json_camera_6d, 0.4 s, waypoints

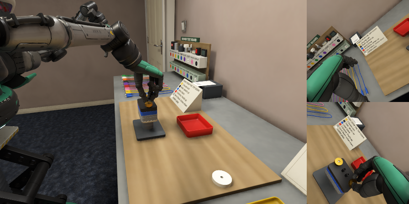R -18 -16 570, 4 92 39, 79 -27 56, 7, tips 15 35 125, 24 58 126, 6 58 125, -10 40 66, -21 39 60. L -168 -231 819, 3 92 39, -98 11 -19, 96, tips 15 12 123, 21 -106 124, 4 -106 125, -12 -107 122, -28 -104 102. Camera 1165, -3 -92 -39
{"right": {"position": [-0.018, -0.016, 0.570], "rotation": [-0.615, -0.283, 0.736, 0.788, -0.267, 0.555], "gripper": 0.007, "thumb": [0.015, 0.035, 0.125], "index": [0.024, 0.058, 0.126], "middle": [0.006, 0.058, 0.125], "ring": [-0.010, 0.040, 0.066], "little": [-0.021, 0.039, 0.060]}, "left": {"position": [-0.168, -0.231, 0.819], "rotation": [0.217, 0.370, -0.903, -0.976, 0.113, -0.188], "gripper": 0.096, "thumb": [0.015, 0.012, 0.123], "index": [0.021, -0.106, 0.124], "middle": [0.004, -0.106, 0.125], "ring": [-0.012, -0.107, 0.122], "little": [-0.028, -0.104, 0.102]}}

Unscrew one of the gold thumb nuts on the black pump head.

{"right": {"position": [-0.016, -0.016, 0.571], "rotation": [0.245, -0.385, 0.890, 0.969, 0.059, -0.241], "gripper": 0.007, "thumb": [0.015, 0.036, 0.125], "index": [0.024, 0.058, 0.126], "middle": [0.006, 0.058, 0.126], "ring": [-0.010, 0.040, 0.066], "little": [-0.021, 0.039, 0.060]}, "left": {"position": [-0.167, -0.231, 0.820], "rotation": [0.217, 0.370, -0.904, -0.976, 0.113, -0.187], "gripper": 0.096, "thumb": [0.015, 0.012, 0.123], "index": [0.021, -0.106, 0.124], "middle": [0.004, -0.106, 0.125], "ring": [-0.012, -0.107, 0.122], "little": [-0.028, -0.104, 0.102]}}
